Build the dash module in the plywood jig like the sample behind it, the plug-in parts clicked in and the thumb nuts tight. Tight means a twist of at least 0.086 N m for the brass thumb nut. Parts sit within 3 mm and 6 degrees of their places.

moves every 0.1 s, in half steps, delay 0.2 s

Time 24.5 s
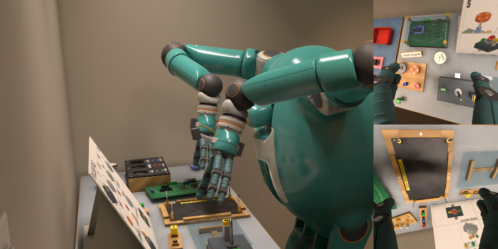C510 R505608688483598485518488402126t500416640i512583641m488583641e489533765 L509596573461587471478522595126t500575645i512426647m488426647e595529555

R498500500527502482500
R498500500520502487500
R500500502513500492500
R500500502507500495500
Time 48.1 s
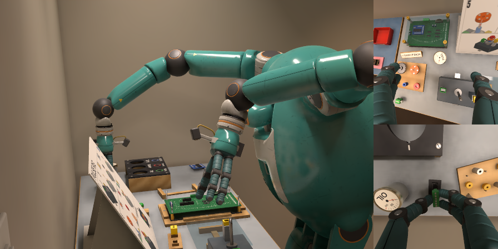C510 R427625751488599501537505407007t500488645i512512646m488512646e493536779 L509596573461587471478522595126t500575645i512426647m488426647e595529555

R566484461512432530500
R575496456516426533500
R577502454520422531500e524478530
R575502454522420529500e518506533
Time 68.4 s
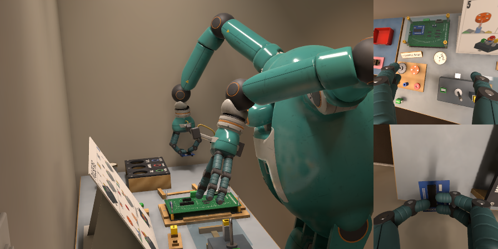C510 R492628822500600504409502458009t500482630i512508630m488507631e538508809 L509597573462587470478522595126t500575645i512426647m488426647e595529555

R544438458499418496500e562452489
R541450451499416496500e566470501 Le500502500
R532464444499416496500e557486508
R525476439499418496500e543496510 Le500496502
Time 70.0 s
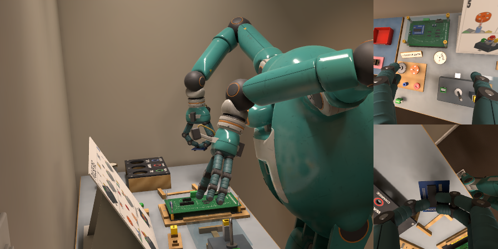C510 R506616774502600503595499469009t500482630i512508630m488507631e548531826 L509596573461587471478522595126t500575645i512426647m488426647e595529555

R495510439496422497500
R493508434496418497500
R493510434496418497500
R491508432496418497500
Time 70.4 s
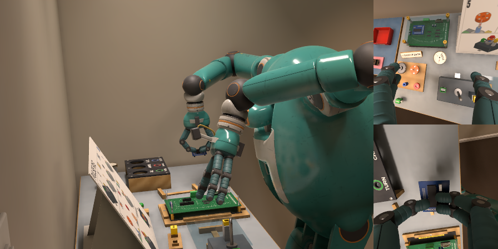C510 R504618761502600502596497529009t500482630i512508630m488507631e538557826 L509596573461587471478522595126t500575645i512426647m488426647e595529555

R492506430496416497500
R490506426496416499500
R489506422496418499500
R487504417496418499500e427516433
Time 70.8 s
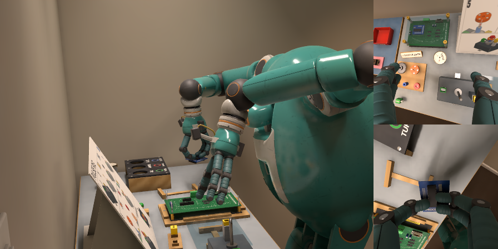C510 R502620746503600502561497579009t500482630i512508630m488507631e523571815 L509596573461587470478522595126t500575645i512426647m488426647e595529555

R488504411496418499500e428504427
R487504405494422499500e427496419 Le500500500
R486506399494428497500i500497499m500493496e432502410
R485506395496452497500e437500402 Le501508496
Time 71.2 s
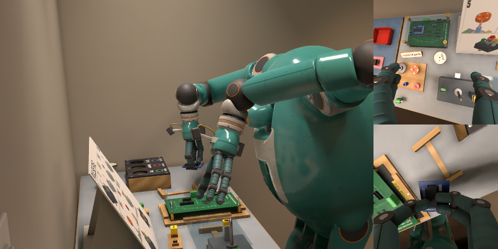C510 R499621729502600501512498599009t500482630i512508630m488507631e507574799 L508596573461587470478523595126t500575645i512426647m488426647e595528555

R485504393498478500500e443492401
R487510395498494500500e455500401 Le500504498
R486514401
R487530417
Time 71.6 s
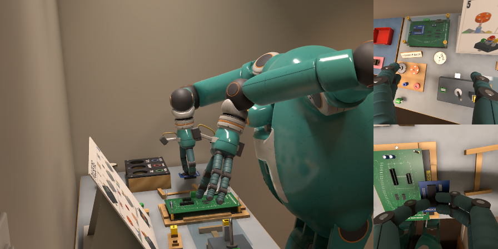C510 R495622704504600501482500598009t500482630i512508631m488507631e495573778 L509597573462587471478522595126t500575645i512426647m488426647e595530555

R492548440
R497546467
R498532488
R500516498
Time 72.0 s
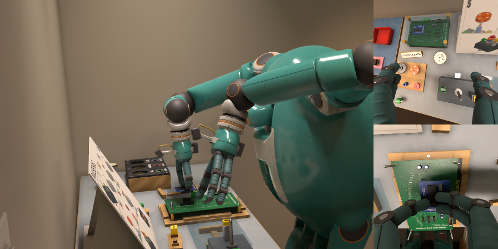C510 R493630690504600501482500598009t500482630i512508631m488507631e493578765 L509597573461587470478522595126t500575645i512426647m488426647e595529555

R500506500498500500500
R500500500
hold
hold
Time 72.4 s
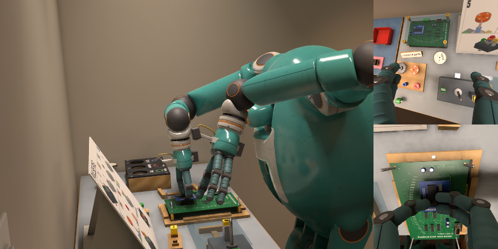C510 R493633690504600500482501598009t500482630i512508631m488507631e493579765 L509596573461587471478522595126t500575645i512426647m488426647e595529555

R500500502
R499500504
R497502506498500500500
R497504506
R499506504
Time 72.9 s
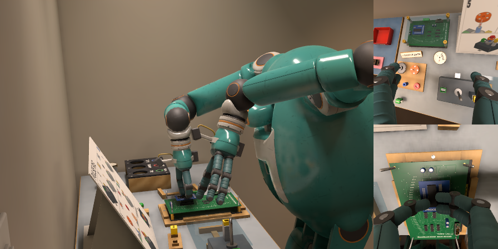C510 R493633691504600499482502598009t500482630i512508631m488507631e494579766 L509596573461587471478522595126t500575645i512426647m488426647e595529555

R500506500
R500506500
R500506500
R500506500
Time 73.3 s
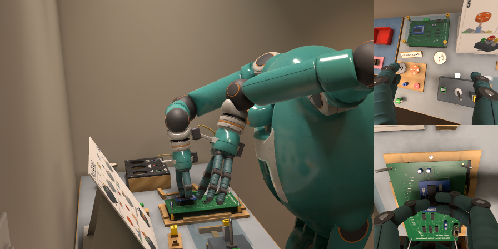C510 R493634691504600499482502598009t500482630i512508630m488507631e494580766 L509596573461587471478522595126t500575645i512426647m488426647e595529555

R500504500
hold
hold
R500502500
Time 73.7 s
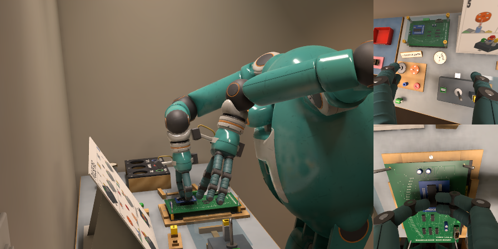C510 R493635691504600499482502598009t500482630i512508631m488507631e494580766 L509596573461587471478522595126t500575645i512426647m488426647e595529555

R500504500
R500506500
R500510500
R500514500
R500518500
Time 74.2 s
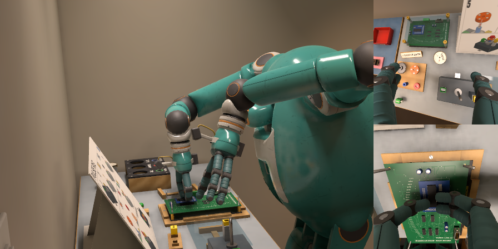C510 R493635691504600498482502598009t500482630i512508630m488507631e494581767 L509596573461587471478522595126t500575645i512426647m488426647e595529555

R500522500
R500526502t500507498i500496499m500495498
R500528502
R500530502502502500500
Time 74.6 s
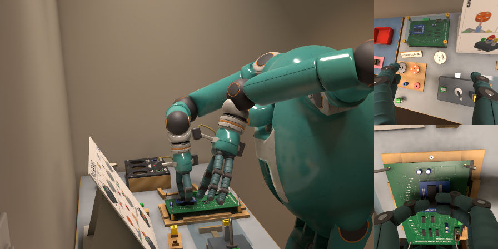C510 R493636691504600498482503598009t500481628i512508629m488508630e495581767 L509596573461587471478522595126t500575645i512426647m488426647e595529555

R500532502
hold
hold
hold
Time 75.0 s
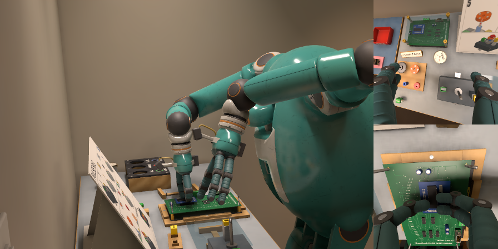C510 R493636691503600497483503598010t500482627i512509629m488509629e495581767 L509597573462587471478522595126t500575645i512426647m488426647e595529555

R498526502
R498518502
R500512502
R500506502
R500500502
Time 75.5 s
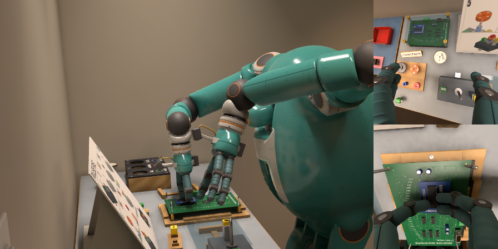C510 R493636691503600498483503598009t500482628i512509629m488508630e494581767 L509597573462587471478522595126t500575645i512426647m488426647e595529555

R498498502
R498496502
R500496502
R500496502
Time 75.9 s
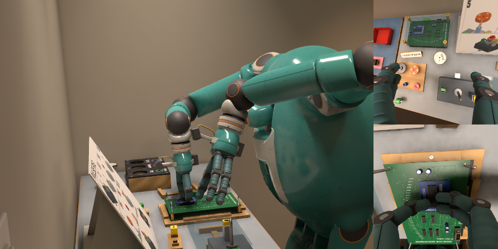C510 R493635691503600498483502599009t500482630i512508631m488508631e494581767 L508596573461587471478522595126t500575645i512426647m488426647e595530555

hold
hold
hold
R500504500t500503498i500498499m500497498
R500508500t500501500i500499500m500499500
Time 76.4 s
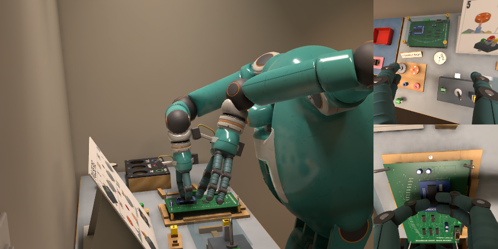C510 R493635691503600499483502599009t500482630i512508631m488508632e494580767 L508596573461587471478522595126t500575645i512426647m488426647e595529555

Rt500498500i500502500m500502500
R500502500t500497500i500503500m500503500
R500492500t500495500i500505500m500505500
R498478502t500493500i500511500m500512500
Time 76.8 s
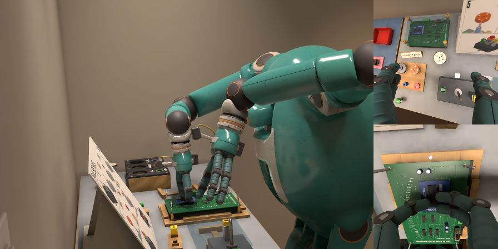C510 R493635691503600499483502599011t500481630i512509631m488509631e494581767 L509596573461587470478522595126t500575645i512426647m488426647e595529555

R489456507t500497500
R478440511t500501499m500508499
R474446512
R476464513
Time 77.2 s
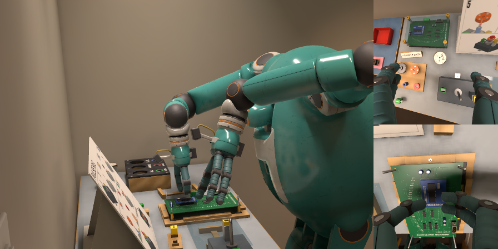C510 R490627693503600499483502599026t500476630i512519631m488519631e493576768 L509596573461587470478522595126t500575645i512426647m488426647e595529555

R487482508
hold
hold
hold
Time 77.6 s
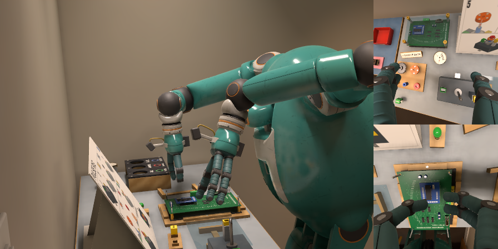C510 R487621694503600499483502599025t500479629i512520631m488520631e492572769 L509596573461587471478522595126t500575645i512426647m488426647e595529555

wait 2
Rt500494507i500506506m500506506
Rt500478516i500523515m500522515
R500500500t500463518i500542517m500541517
Rt500457511i500547510m500547510
Rt500469503
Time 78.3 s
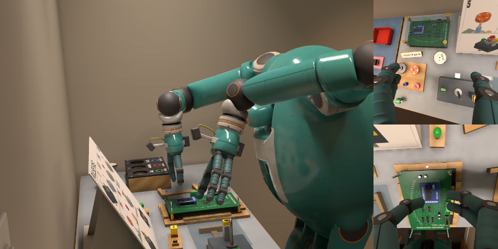C510 R487621694503600499483502599079t500452647i512549648m488548647e492572769 L509596573461587471478522595126t500575645i512426647m488426647e595529555

Rt500480497i500517497
Ri500506498
Rm500502499
R498500502t500503500i500496500m500497500
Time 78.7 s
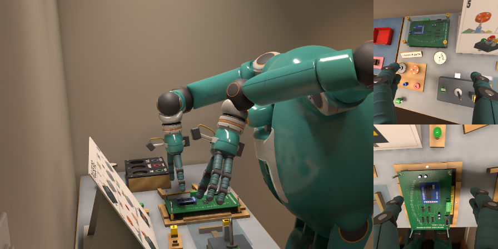C510 R487621694503600499483502599126t500426646i512573647m488573647e492572769 L509596573461587471478522595126t500575645i512426647m488426647e595529555

R489502507500502500500t500514500i500488500m500489500
R476502513500506500500t500513500i500488500m500489500
R456502524500516502500t500510499i500489499m500490499
R437502533501524504500t500506499i500489499m500490499
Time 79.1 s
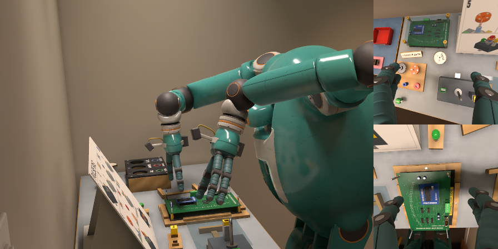C510 R485622696503600499485502599110t500437646i512563647m488564647e492572770 L509596573461587471478522595126t500575645i512426647m488426647e595529555

R426502540501532508500t500505500i500489500m500489500
R423502542498536512500t500505500i500488500m500488500
R425502542496542514500t500506500i500487500m500488500
R425502544496544516500t500507500i500488500m500488500
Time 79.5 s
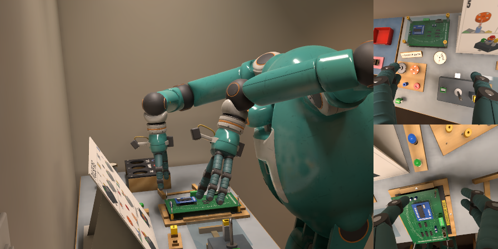C510 R470622704498600498507502600091t500443646i512551647m488552647e493570776 L509596573461587471478522595126t500575645i512426647m488426647e595529555

R423502542496546516500t500508500i500488500m500488500
R423502542496548512500t500508500i500488500m500488500
R423502542500548502500t500509500i500488500m500488500
R421502541503546490500t500509500i500488500m500488500
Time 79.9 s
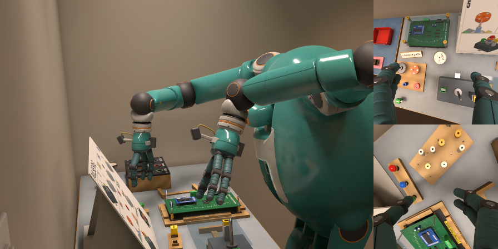C510 R452622714487599498544508590066t500453646i512535646m488537647e495570781 L509596573461587471478522595126t500575645i512426647m488426647e595529555

R420502539506544487500t500509500i500488500m500488500
R422502537508544487500t500512500i500488500m500488500
R424508538508540489500t500512500i500494500m500489500
R428514538507536493500t500512500i500495500m500495500
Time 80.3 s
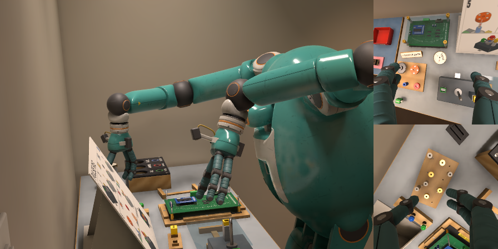C510 R437622722496600504568500573045t500463646i512523647m488525647e492567773 L509596573461587470478522595126t500575645i512426647m488426647e595529555

R441528532505530495500t500512500i500496500m500495500
R456538522504522499500t500512500
R476536513504514501500t500502499i500497499m500495499
R489526507502508502500t500503500i500499500m500499500
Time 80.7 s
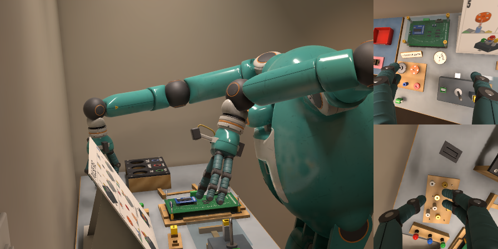C510 R424628729503600507583494556024t500477646i512518647m488518647e489566760 L509596573461587470478522595126t500575645i512426647m488426647e595529555

Rt500502500i500499500m500499500
R500506502t500507499i500497499m500497499
Rt500501500i500500501m500501500
Rt500501500i500501500
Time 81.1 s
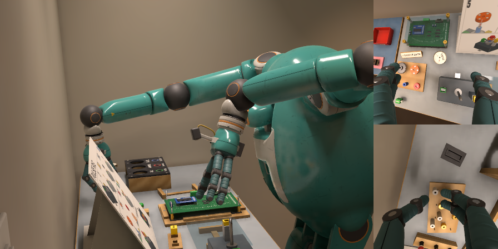C510 R423631730502600508585494553016t500482645i512516646m488515646e489567758 L509596573461587471478522595126t500575645i512426647m488426647e595529555

hold
R500504500
R500508498
R500516498
R500520498502500498500
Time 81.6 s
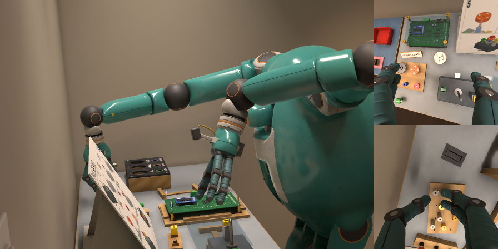C510 R423632729502600508585494553018t500482645i512517646m488517646e489568758 L509596573461587471478522595126t500575645i512426647m488426647e595529555

R502520500
R500516498
R500512500
R500506500
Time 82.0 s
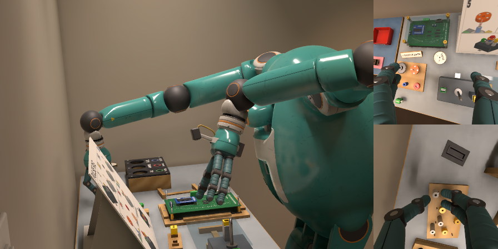C510 R423636729503600509585493553018t500482645i512517646m488517646e489569755 L509596573461587471478522595126t500575645i512426647m488426647e595529555

hold
R500502500
hold
hold
Rt500504500i500496500m500496500
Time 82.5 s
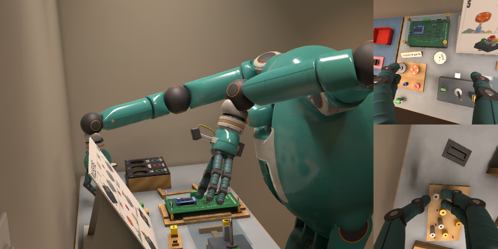C510 R423637729503600509585493553018t500482645i512517646m488517646e489570755 L509596573461587471478522595126t500575645i512426647m488426647e595529555

Rm500495500
Rt500505500i500496500
Rt500505500i500496500m500495500
Rt500501500i500500501m500499500
Rt500503499i500498499m500497499
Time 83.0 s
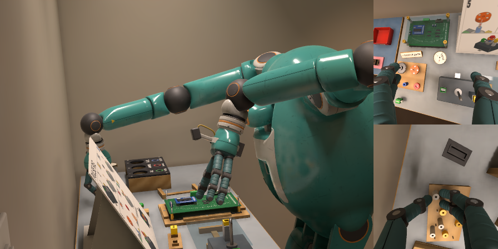C510 R423637729503600509585493553010t500486645i512513646m488513646e489570755 L509596573461587471478522595126t500575645i512426647m488426647e595529555

Ri500497499
R500496500t500503499
R500490500
R500480500m500499500
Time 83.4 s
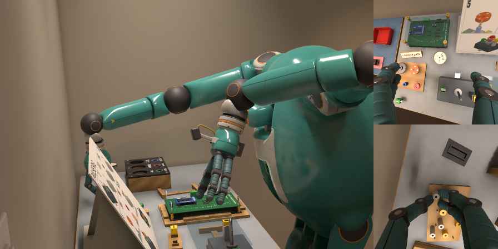C510 R423637729503600509585493553005t500488645i512512646m488510646e489570755 L509596573461587471478522595126t500575645i512426647m488426647e595529555

R500472500
R500460498500496502500
R505452495497494504500
R521448481497488508500
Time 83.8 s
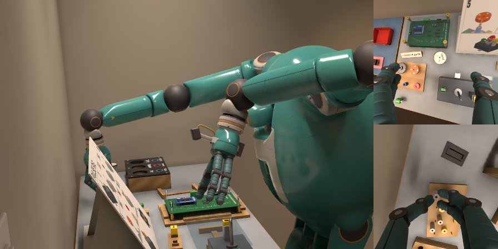C510 R423632729502600509584493553004t500489645i512512646m488509646e489567758 L509596573461587471478522595126t500575645i512426647m488426647e595529555

R537450467496482514500e509498562
R551462455493476519500e515510567
R560480446490472525500e519516563 Le500496502
R565492441490470529500
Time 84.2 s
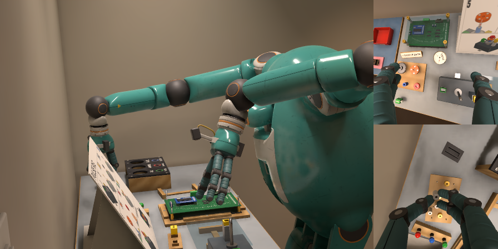C510 R430621723491599505577504564004t500489645i512512646m488509646e491566770 L509597573461587471478522595126t500575645i512426647m488426647e595531555

R567496441490468531500
R569502439488466531500
R572502435488464531500
R574500432495462518500
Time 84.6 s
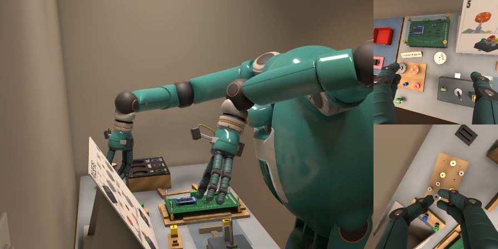C510 R442620711471596495560522577004t500489645i512512646m488509646e495570780 L509596573461587471478522595126t500575645i512426647m488426647e595529555

R573498428508460497500
R571496425519460480500
R569498425526462473500
R569498427528464472500
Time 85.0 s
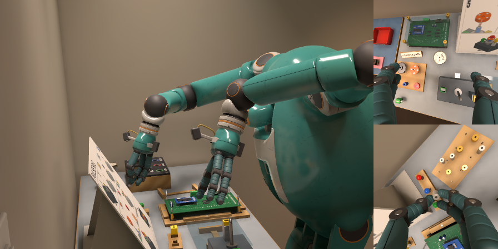C510 R457620696467594487534525591004t500489645i512512646m488509646e493571774 L509596574461587470478522595126t500575645i512426647m488426647e595529555

R573498424526466473500
R575500426523470477500
R571504429518474484500
R557510443512480490500
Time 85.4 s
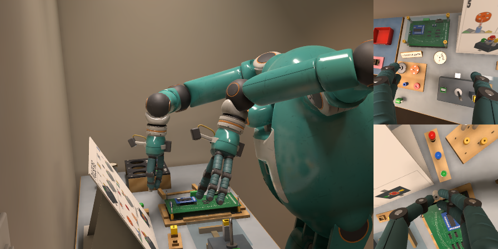C510 R473620680488599500512501599004t500489645i512512646m488509646e489568751 L509596573461587470478523595126t500575645i512426647m488426647e595529555

R535514467507488495500
R516512486
R505506495
hold
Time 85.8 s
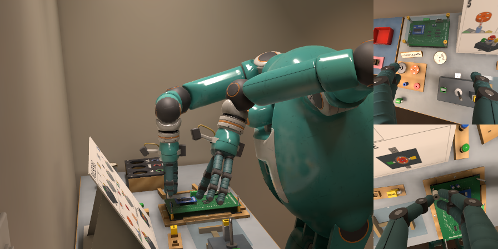C510 R483622670494600508499492600004t500489645i512512646m488509646e489569740 L509596573461587471478522595126t500575645i512426647m488426647e595529555

hold
hold
R498504502
R498508502
R500510502
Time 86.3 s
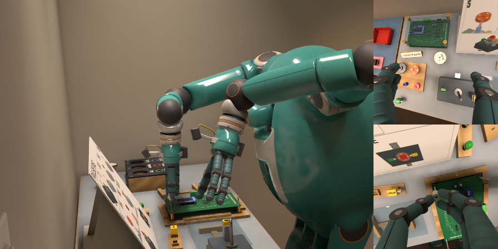C510 R483622670494600507499493600004t500489645i512512646m488509646e489569740 L509596573461587471478522595126t500575645i512426647m488426647e595529555

R500510500
R500510500
R500508500
R500506500i500497499
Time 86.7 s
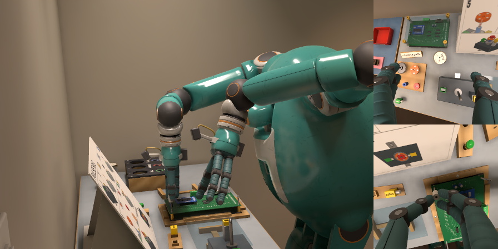C510 R483624670494600507499493600004t500489645i512512646m488509646e490570740 L509596573461587471478522595126t500575645i512426647m488426647e595529555

hold
hold
hold
R500502500
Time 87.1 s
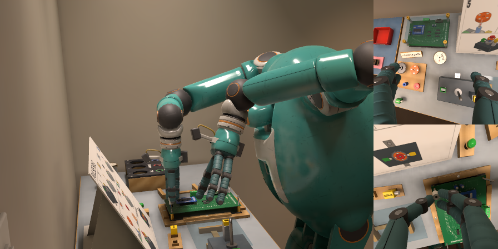C510 R483625670494600507499493600004t500489645i512512646m488509646e490571741 L509596573461587471478522595126t500575645i512426647m488426647e595529555

R500506500
R500510500
R498514500
R500516500
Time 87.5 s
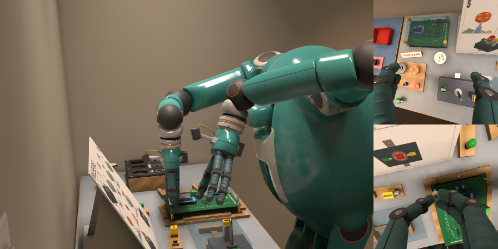C510 R483627670494600507499493600004t500489645i512512646m488509646e490571741 L509596573461587471478522595126t500575645i512426647m488426647e595529555

R500518500
R500518500502500500500
R498514500
R498510500
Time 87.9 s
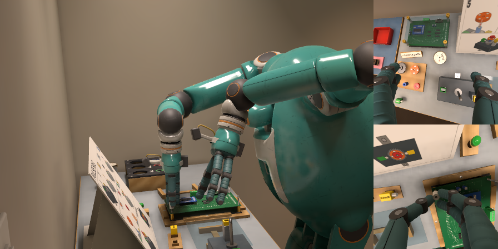C510 R483630670494600508499492600004t500489645i512512646m488509646e490573740 L509596573461587471478522595126t500575645i512426647m488426647e595529555

R500508500
hold
hold
hold
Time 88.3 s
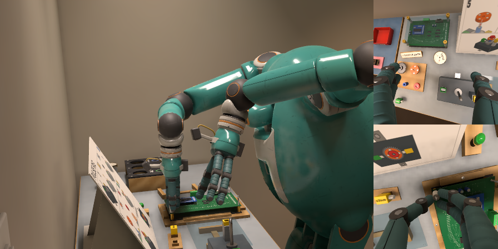C510 R483632670494599508499492600004t500489645i512512646m488509646e491574740 L509596573461587471478522595126t500575645i512426647m488426647e595529555

Rt500501500i500499500
Rt500499500i500499500
Rt500498500i500502500m500502500
Rt500497500i500503500m500503500
Rt500496500i500505500m500505500
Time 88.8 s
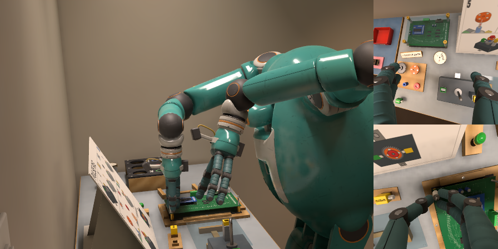C510 R483632670494599508499492600006t500488645i512512646m488509646e491574740 L509596573461587471478522595126t500575645i512426647m488426647e595529555

Rt500496500i500503500m500505500
Ri500502500m500505500
Rt500498500i500501500m500504501
R500496500
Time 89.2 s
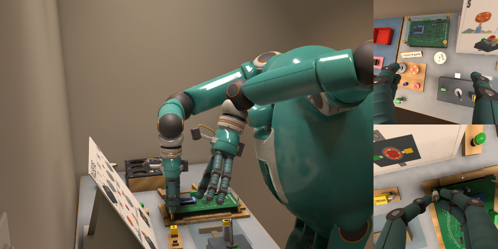C510 R483632670494599508499492600014t500484645i512516646m488514646e491574740 L509596573461587471478522595126t500575645i512426647m488426647e595529555

R500490500i500501500
R500478500t500499500
R500466500
R508460511500508500500
